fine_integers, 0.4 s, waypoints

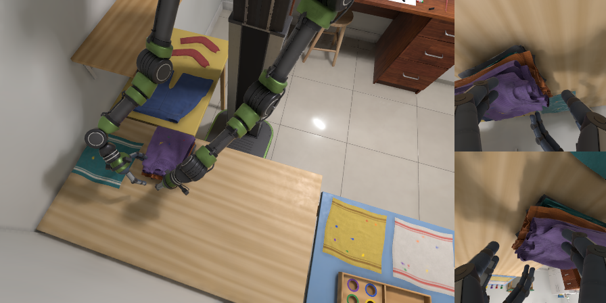R 602 -259 114, -22 42 -88, -85 -53 -3, 101, tips 0 -60 146, 12 58 147, -12 58 147. L 589 -140 113, -17 -46 -87, 91 -42 5, 102, tips 0 60 146, 12 -58 147, -12 -60 147. Base. Camera 780 198 1081, -38 -14 -91, -37 93 1
60235,-25876,11422,-24643,13602,5902,10117,0,-5996,14589,1152,5831,14730,-1151,5831,14733,58860,-13961,11337,23427,14725,-5753,10175,0,5988,14580,1152,-5828,14734,-1152,-5967,14717,0,0,0

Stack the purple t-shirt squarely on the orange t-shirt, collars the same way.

60256,-25790,13821,-24819,13446,5810,12610,0,-7460,14559,1151,7395,14629,-1152,7375,14632,58890,-13789,13726,23487,13993,-5646,12610,0,7464,14570,1151,-7408,14621,-1152,-7397,14716,19,-15,-2
